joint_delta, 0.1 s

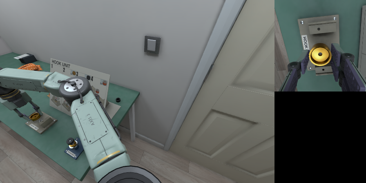R joints -18 100 -92 57 -81 94 27, 676 483 859, 0 0 -100, 75 -66 0, 40. Torso joints 598. Base. Head -10 42. Camera 239 -14 1335, 74 -13 -66, -17 -99 0

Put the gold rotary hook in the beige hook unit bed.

R505487493508493485502496 B500500500
